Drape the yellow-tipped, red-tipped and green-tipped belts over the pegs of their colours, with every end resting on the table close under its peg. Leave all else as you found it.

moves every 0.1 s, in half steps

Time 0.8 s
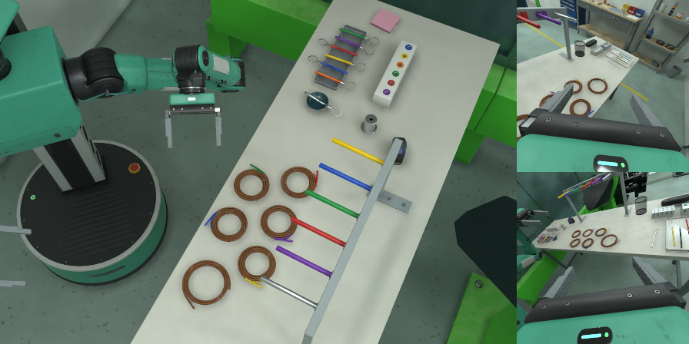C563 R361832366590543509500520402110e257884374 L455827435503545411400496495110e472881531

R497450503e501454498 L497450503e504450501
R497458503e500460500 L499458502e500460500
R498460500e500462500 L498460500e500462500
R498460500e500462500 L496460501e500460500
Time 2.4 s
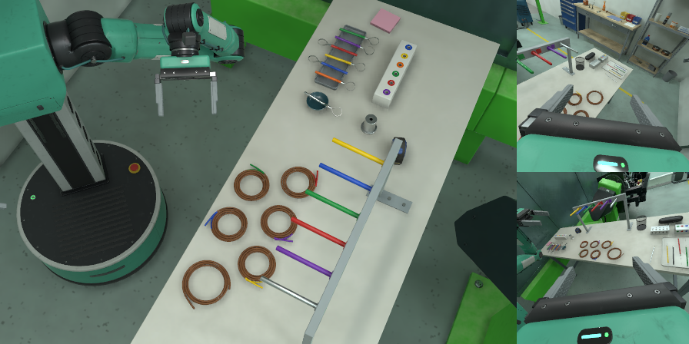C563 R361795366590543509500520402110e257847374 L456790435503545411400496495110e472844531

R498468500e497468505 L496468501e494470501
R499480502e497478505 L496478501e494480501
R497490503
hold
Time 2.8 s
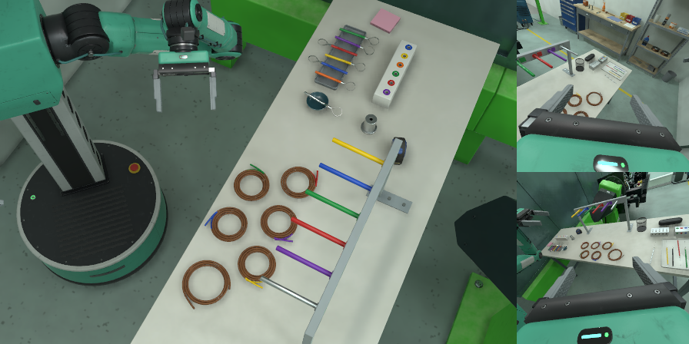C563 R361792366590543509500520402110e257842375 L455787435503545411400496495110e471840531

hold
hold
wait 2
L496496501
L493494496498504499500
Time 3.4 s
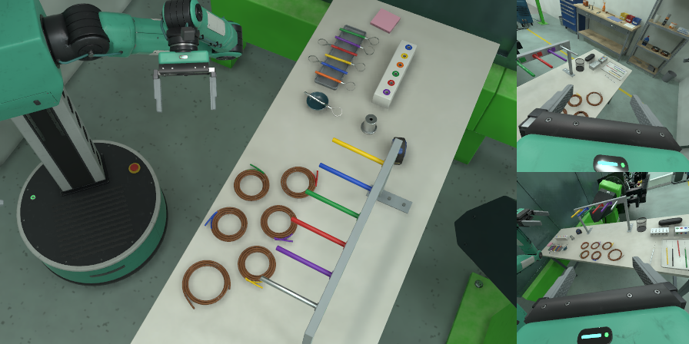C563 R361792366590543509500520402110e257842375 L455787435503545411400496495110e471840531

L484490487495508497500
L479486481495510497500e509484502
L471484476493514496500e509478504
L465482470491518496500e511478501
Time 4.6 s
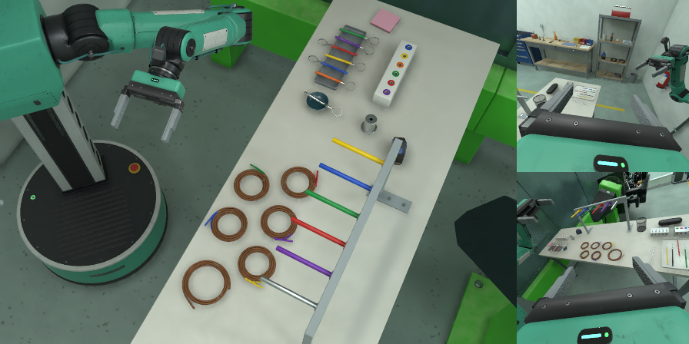C563 R361792366590543509500520402110e257842374 L431775413465519408407506537110e479822530

L451476461475522508500e514450498
L457476461476518510500e515448494
L467478461474512511500e513442495
L480484462474506513500e509436496
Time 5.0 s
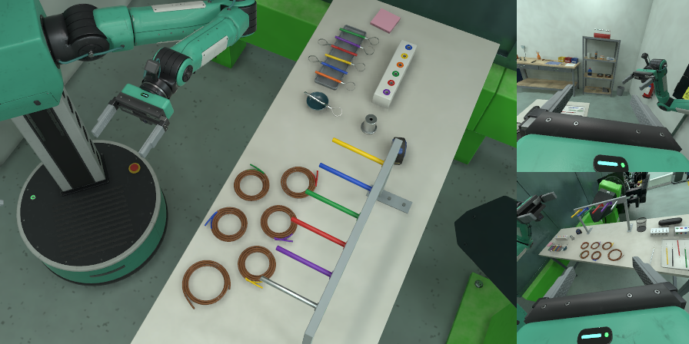C563 R361792366590543509500520402110e257842374 L423771405453503412412507547110e482810529

L491492463475500515500
L503504464480494518500
L519522462485490520500
L534550462491482523500
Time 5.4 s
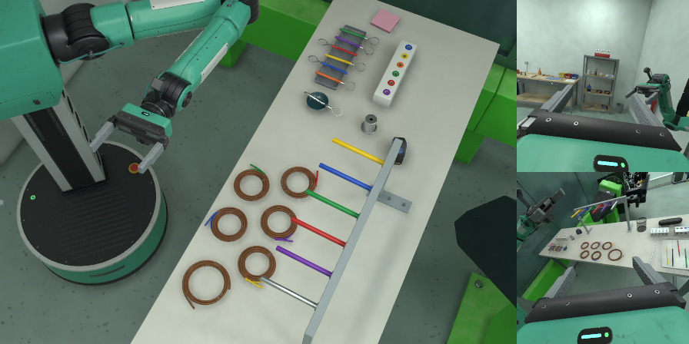C563 R361792366590543509500520402110e257842375 L424772395457481412410503544110e484797528

Re501500498 L550582469502474524500e502440491
L564612477515468525500e500442494
L577630493521464526500e499442496
L579652511529460524500
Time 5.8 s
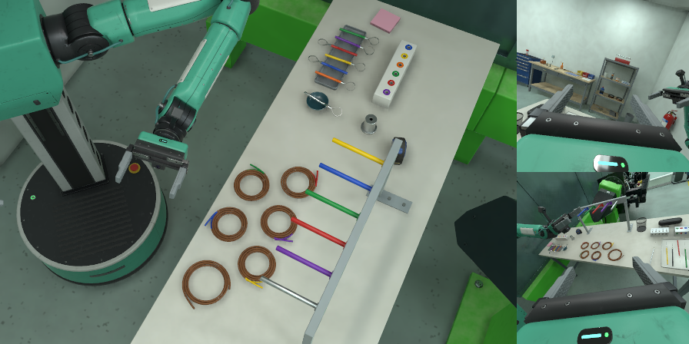C563 R361792366590543509500520402110e257841375 L437795389481483403404483522110e484786527

L582662531535458522500
L585666549538456519500
L583666567539456517500e497476497
L578662585541456516500e498484499
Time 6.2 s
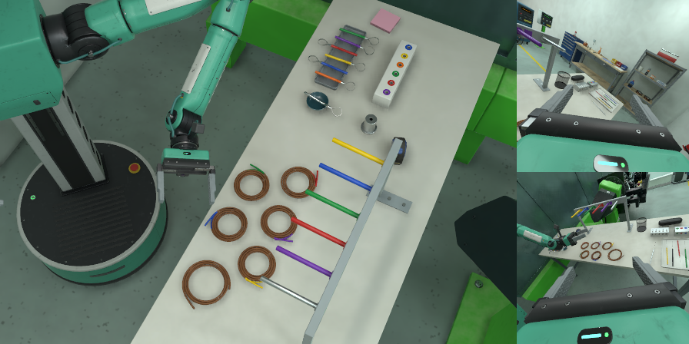C563 R361792366590543509500520402110e257842375 L456830399513508401406469485110e483778526

L571654601543456514500e498486500
L562642614542458512500e498488500
L554628622541462508500e498488500
L547612626539464507500e498490500
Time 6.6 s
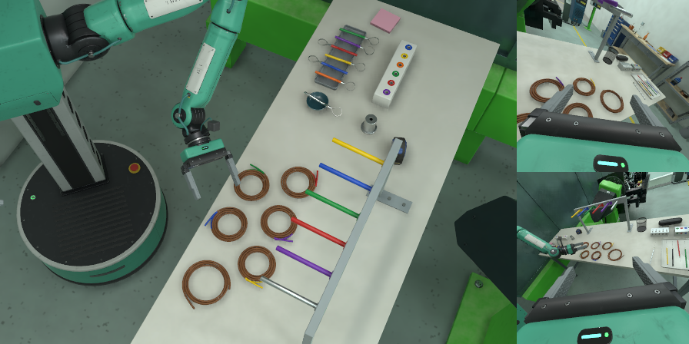C563 R361792366590543509500520402110e257842374 L471860422539538416419472449110e482774526

L539594626536466505500e498492500
L531580622533468502500e500498498
L523564614531472500500e500498498
L518550603529476501500e498496500
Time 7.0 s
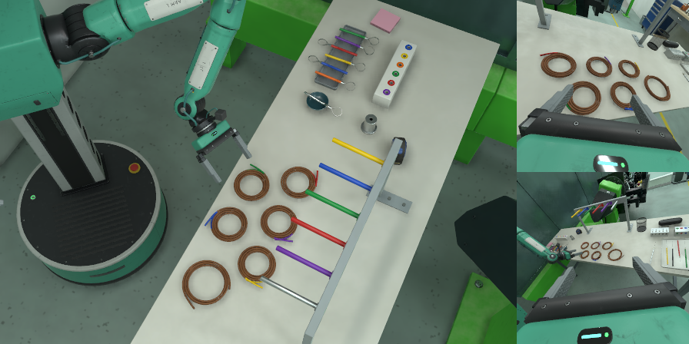C563 R361792366590543509500520402110e257842374 L479878448556556439433487427110e482772526

L512536588523482500500e498494500
L508526570518486499500e500498500
L503516553514488498500
L502510532508492500500
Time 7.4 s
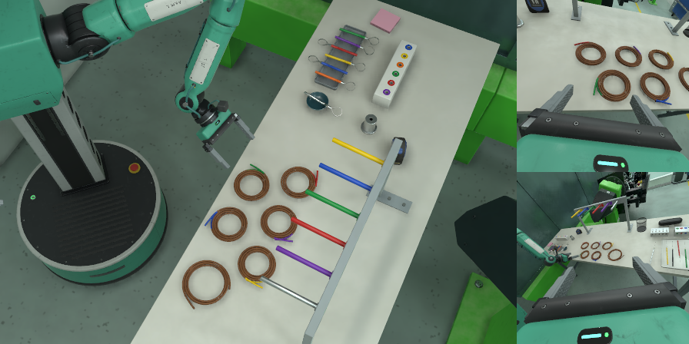C563 R361792366590543509500520402110e257841375 L481884463562563454441498419110e481771526

L498504517
hold
hold
L498498500
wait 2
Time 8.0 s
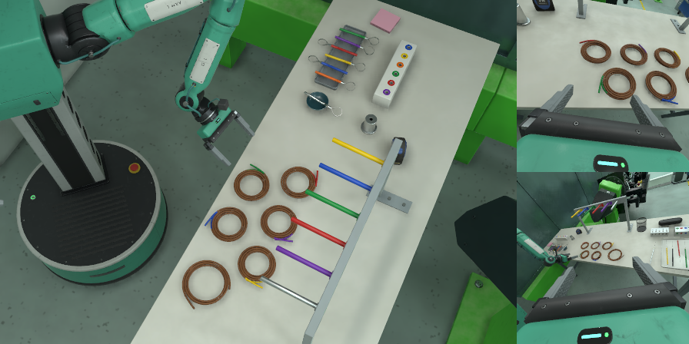C563 R361792366590543509500520402110e257842375 L482885466563564456443500418110e481770526

hold
L494496501
hold
hold
hold
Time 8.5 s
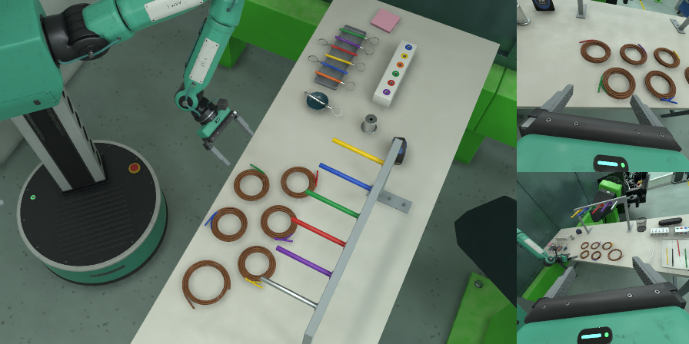C563 R361792366590543509500520402110e257842375 L481884466563564456443500418110e481770526

L508508498502500500460
L515520494502500500460
L517526494500500500460
L519526493500500498460
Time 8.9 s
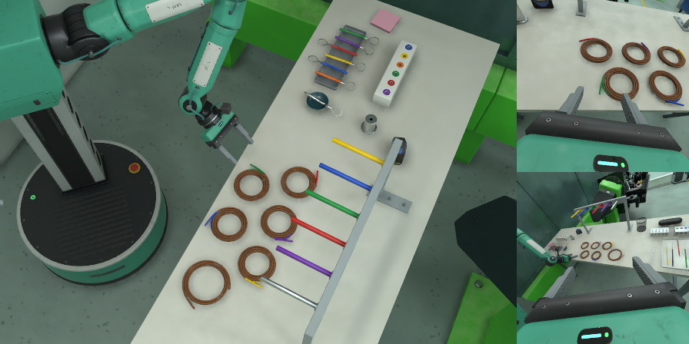C563 R361792366590543509500520402110e257842375 L484888465563565457443500418072e482774526

L519526493500500500460
L517524494500500500473
L515522494
L511522495
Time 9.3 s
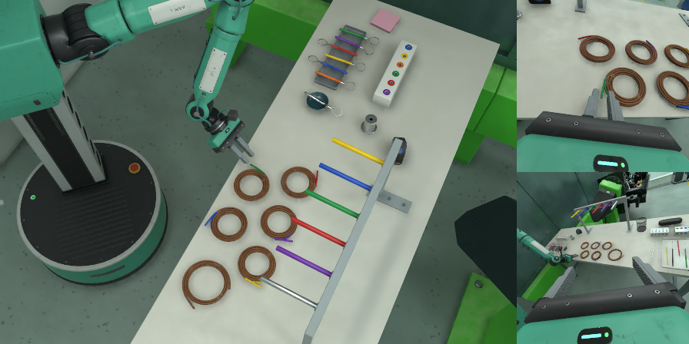C563 R361792366590543509500520402110e257842375 L488894463563564457443501418017e483780527

L507522496
L506520499
L504520499
L504518499
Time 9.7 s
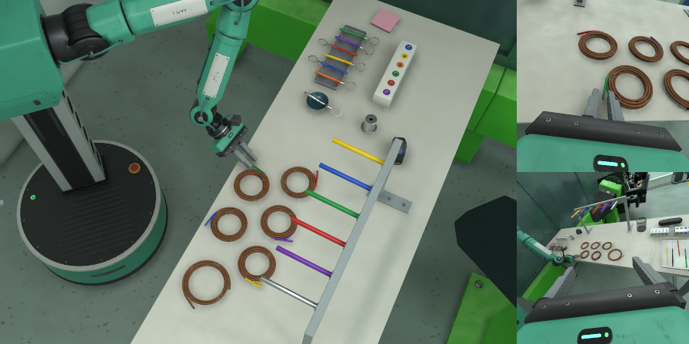C563 R361792366590543509500520402110e257842375 L490899462563564457443500418017e483786528

L500510500500498500500
hold
hold
hold
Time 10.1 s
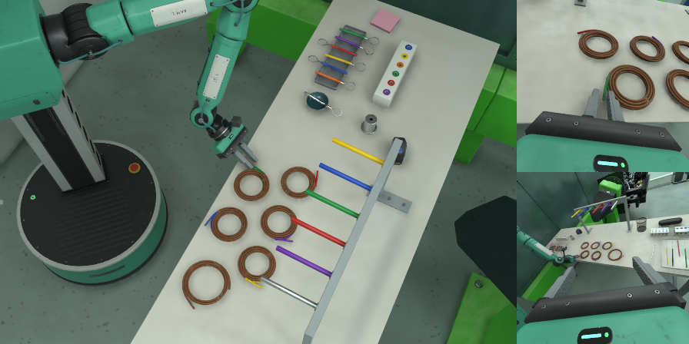C563 R361792366590543509500520402110e257842375 L490900462564564457444500417017e483787529

L498504500500500500484
hold
hold
L500504502502500501500
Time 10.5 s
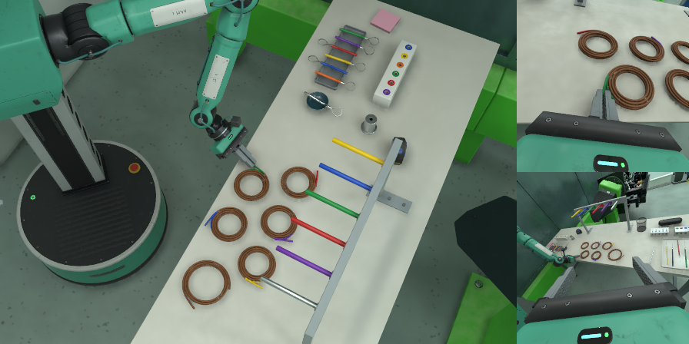C563 R361792366590543509500520402110e257842375 L490900462564564457444500417004e483788529

hold
hold
L506470492
L514434482500500500500
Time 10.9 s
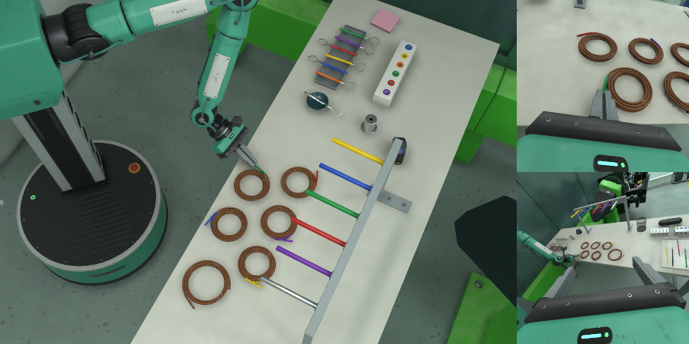C563 R361792366590543509500520402110e257842375 L491898461564564457444501417004e483785528

L519412470497500497500
L524412463494498491500
L533410452490496484500
L539410444488494478500
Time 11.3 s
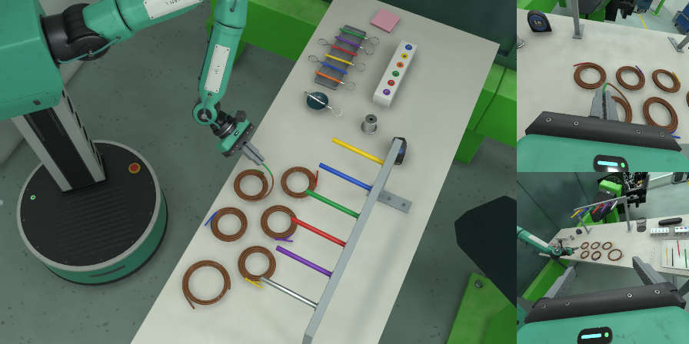C563 R361792366590543509500520402110e257842375 L498878451569557456446501416004e481772527

L543412442488494476500
L543412442486494477500
L543412443486494477500
L541410444486494477500
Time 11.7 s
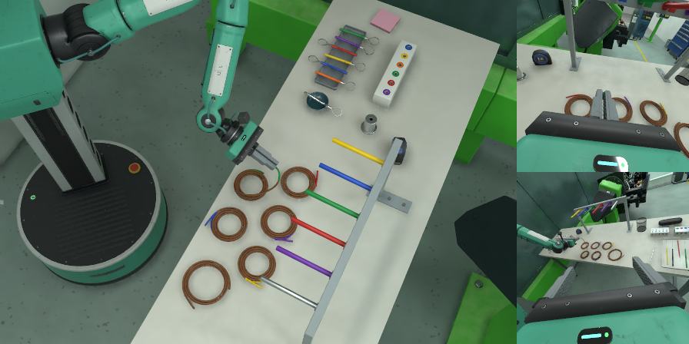C563 R361792366590543509500520402110e257842375 L508860439580540455450502414004e481772528

L541410442486496477500
L541412442486496477500
L543412443486494477500
L541412444486494477500
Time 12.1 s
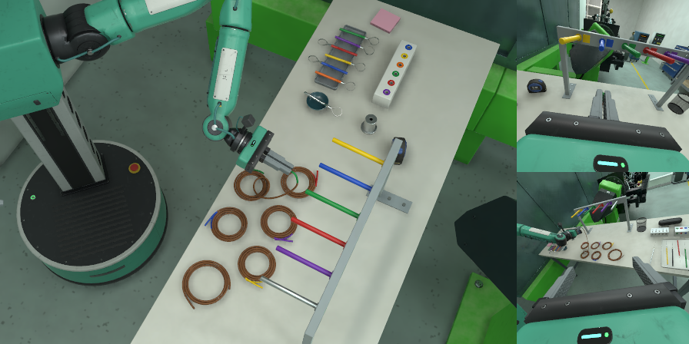C563 R361792366590543509500520402110e257842375 L516844427586524454453501412004e482778529

L539412444486494477500
L537418451488494476500
L523446469
L506480492497500495500
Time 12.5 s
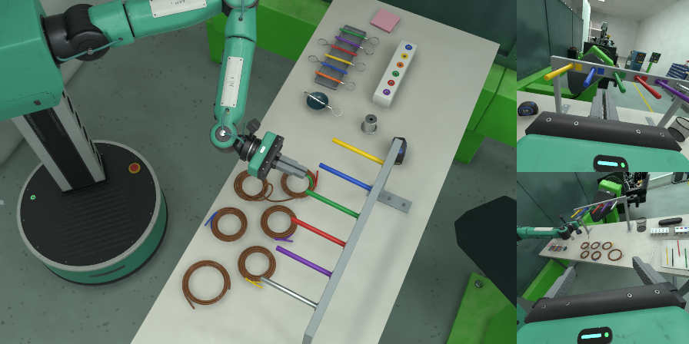C563 R361792366590543509500520402110e257842375 L525828416590508457456501410004e484793528

hold
L495496503
hold
hold
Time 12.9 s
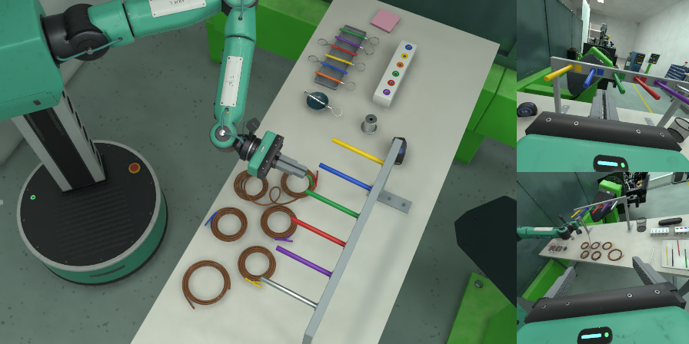C563 R361792366590543509500520402110e257842375 L524828417590507456456500410004e484792528

hold
hold
hold
hold
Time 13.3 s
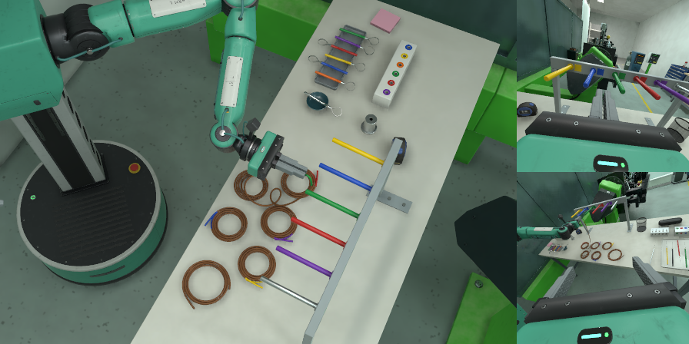C563 R361792366590543509500520402110e257842375 L524828416590507456456500410004e484792528

hold
hold
hold
hold
L536490480
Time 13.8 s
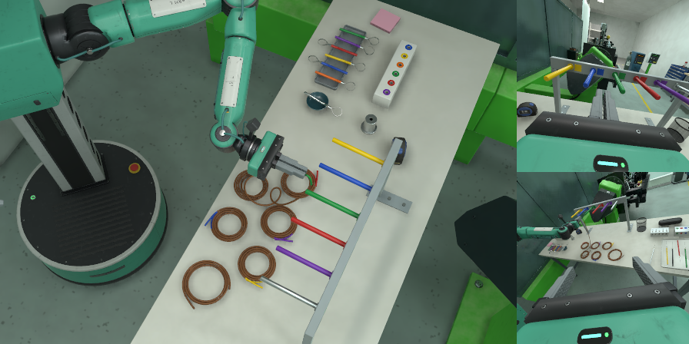C563 R361792366590543509500520402110e257842375 L524828416590507456456500410004e484792528

L574482458
L586470449
L571458447
L532460438
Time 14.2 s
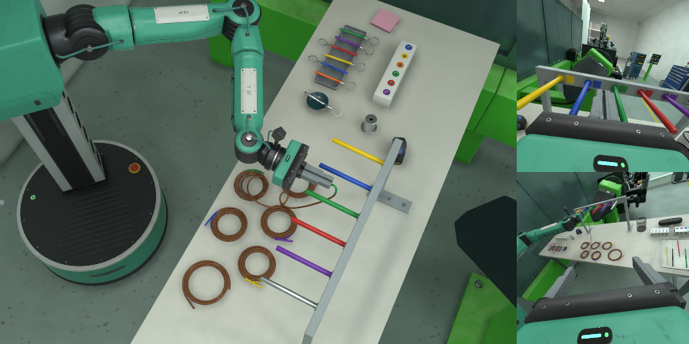C563 R362792366590543509500520402110e257842375 L541823406590508456456500410004e484812523

L492474428500500498500
L469494425
L467516434
L475546457
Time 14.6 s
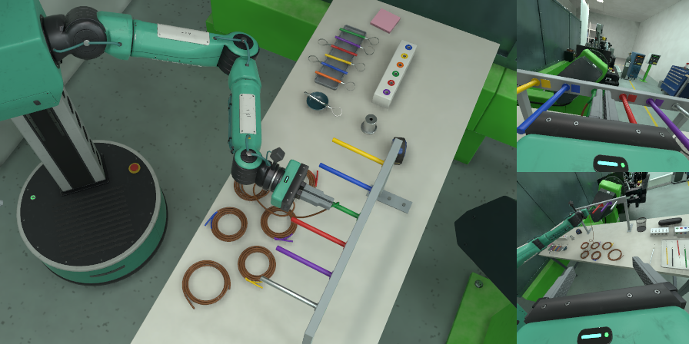C563 R361792366590543509500520402110e257842375 L537822390590507456456501410004e481829507

L487572483
L495586497
L500588500
L516588490
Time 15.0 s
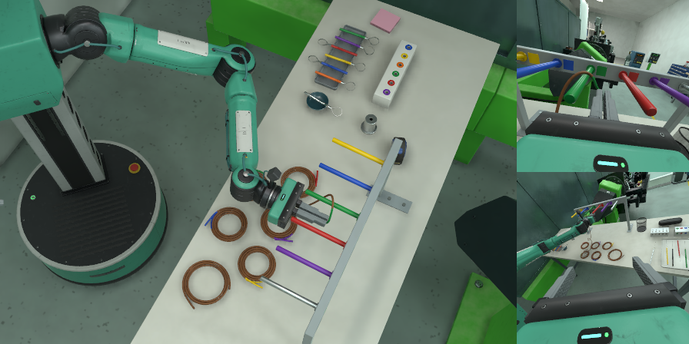C563 R361792366590543509500520402110e257841375 L536837387590507456456500410004e478837505

L534588479
L539592474
L529596470501500504500
L503588454508506515500
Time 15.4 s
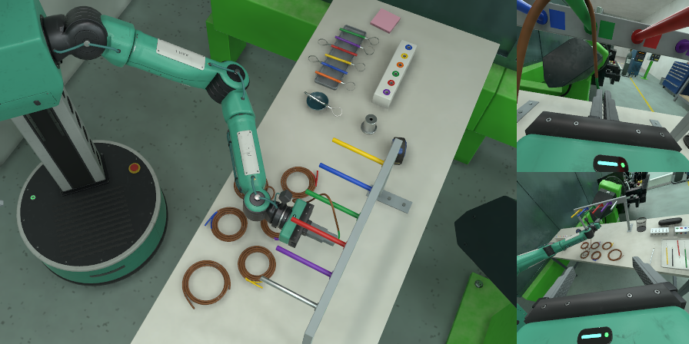C563 R361792366590543509500520402110e257842375 L543857383590507456456500410004e473846497

L478576438515510525500
L466568430518512530500
L463570427519514532500
L462570423519514534500
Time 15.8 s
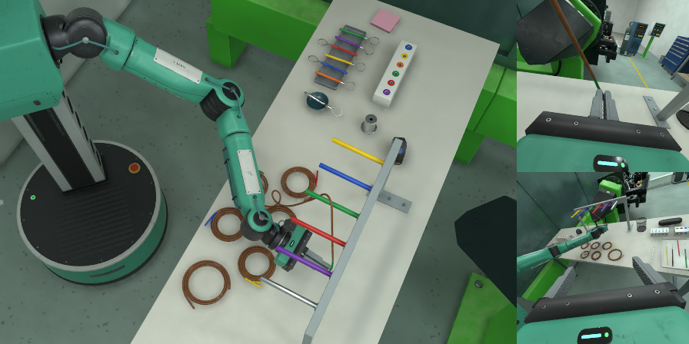C563 R361792366590543509500520402110e257841375 L538876367582530451449502414004e470849484

L459568420519514532500
L455556421515510525500
L453544421511506518500
L449532414507504511500
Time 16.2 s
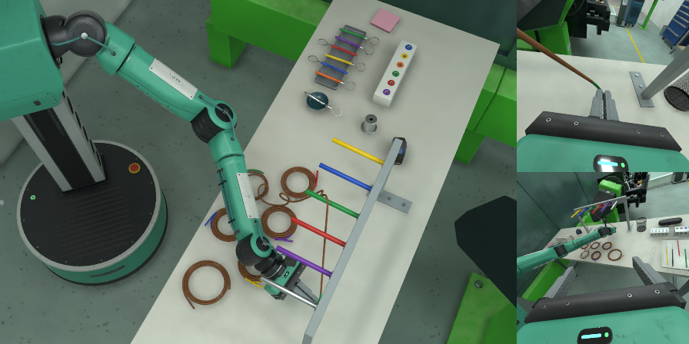C563 R361792366590543509500520402110e257841375 L529889350571551451442501418004e464848466

L452520424503502505500
L481512490500496502500
L519504565500492500500
L541500605500492500500
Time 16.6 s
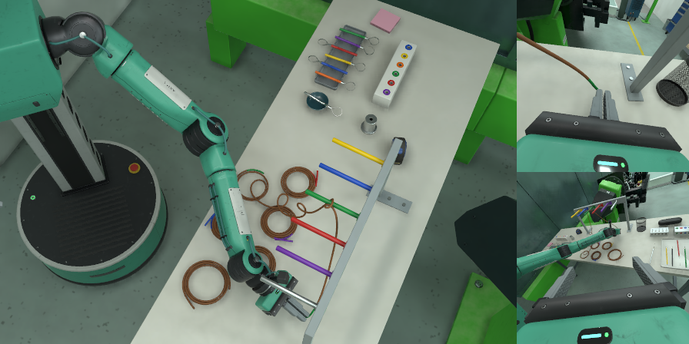C563 R361792365590543509500521402110e257841374 L525893343570553452443501418004e461849462

L543500611500492500500
L540504607500492500500
L538508602500492500500
L536510594500494500500
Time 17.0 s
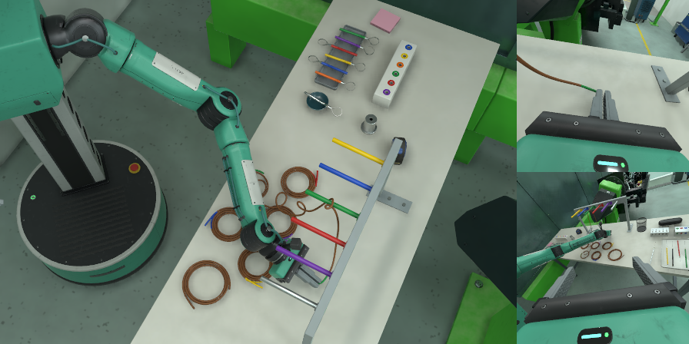C563 R361792366590543509500520402110e257842375 L535894369573554457449501414004e469849481

L533512589
L529516581
L524520568
L512512540
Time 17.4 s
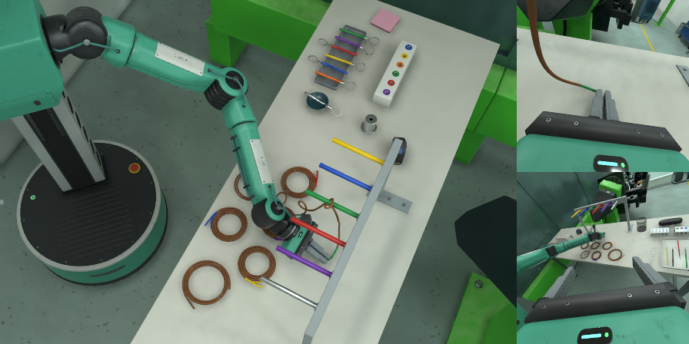C563 R361792366590543509500520402110e257842375 L542899386573554458450500414004e473846495

R496500499
L499496502
hold
hold
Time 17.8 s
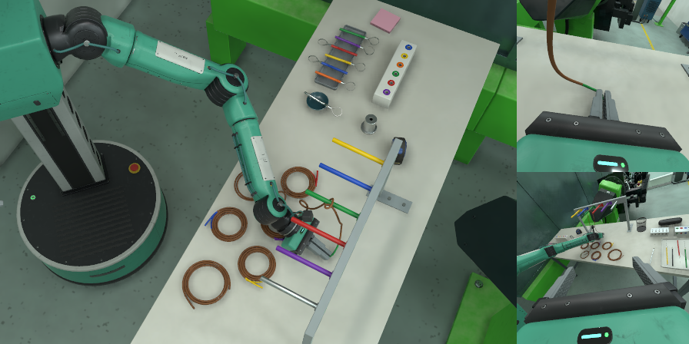C563 R361792366590543509500521402110e257842375 L542899387573554458450501414004e473846497

hold
hold
L499496502
hold
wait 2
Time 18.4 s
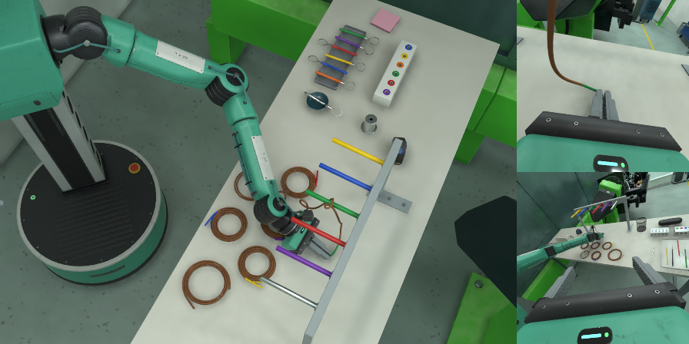C563 R361792366590543509500520402110e257842375 L542899388573554458450501414004e473846497

L497496503500500500526
hold
L498496500
hold
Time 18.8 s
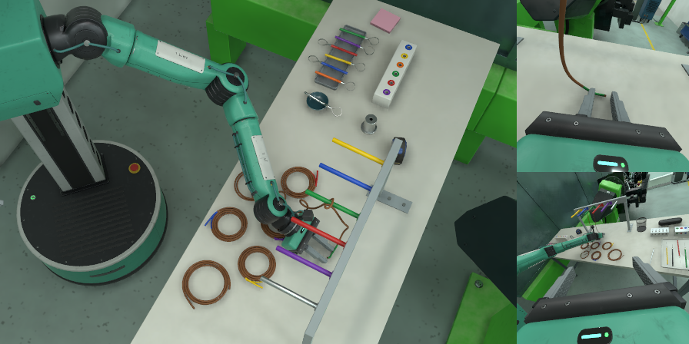C563 R361792366590543509500520402110e257842375 L542899388573554458450501414030e473846497

L488484503
L471462507
L455444509
L441438511e509486529
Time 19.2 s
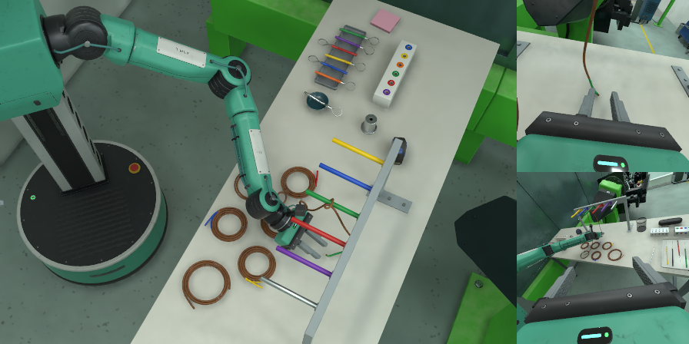C563 R361792366590543509500520402110e257842375 L536891389573554458450501414030e475843501

L427438514
L418438519
L409442525
L404452535
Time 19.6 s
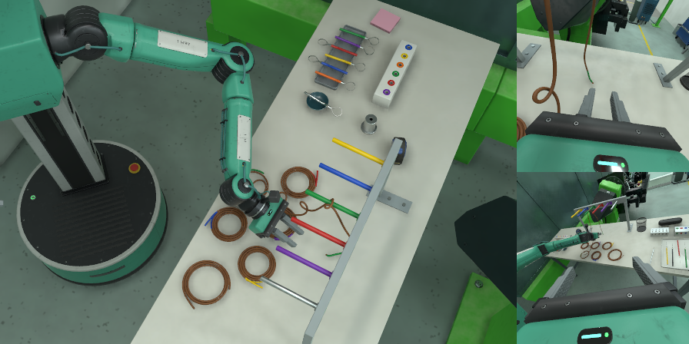C563 R361792366590543509500520402110e257842374 L518879394573554458450500414030e477838509

L403462541500498502500
L409470548
L419482554500498502500
L431492563502496501500
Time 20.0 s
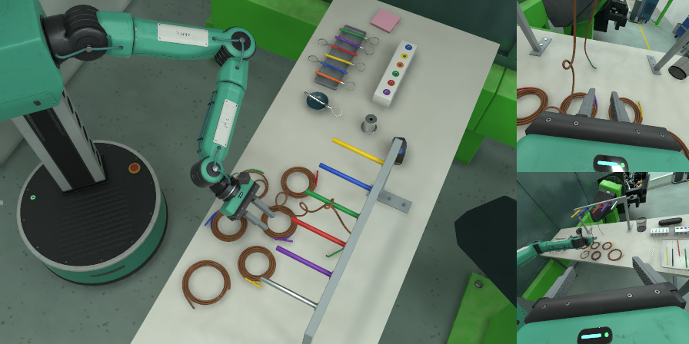C563 R361792366590543509500520402110e257842374 L500874405573555459451500413030e479832517

L445504574503494503500
L456514586501492506500
L466524593501492506500
L470528594503494505500
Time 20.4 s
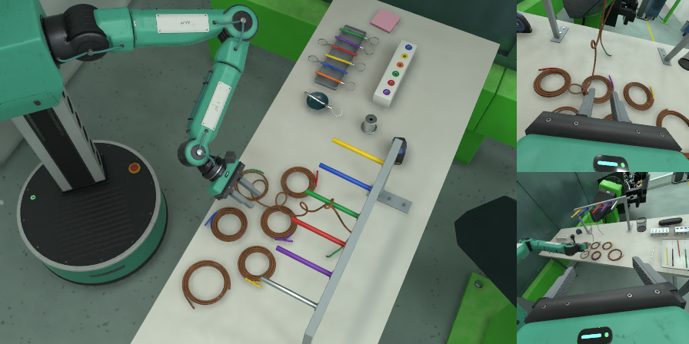C563 R361792366590543509500520402110e257842374 L492878423573558463455500411030e481819526

L475530595503494505500
L475530595503492505500
L475530595503492505500
L475532595503492505500
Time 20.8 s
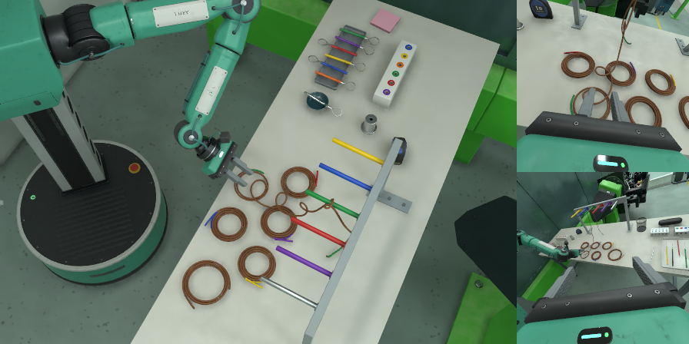C563 R361792366590543509500520402110e257842374 L487884443572561468460500408030e483800529

L475532597503492505500
L475530597503492505500
L480522575
L489510536
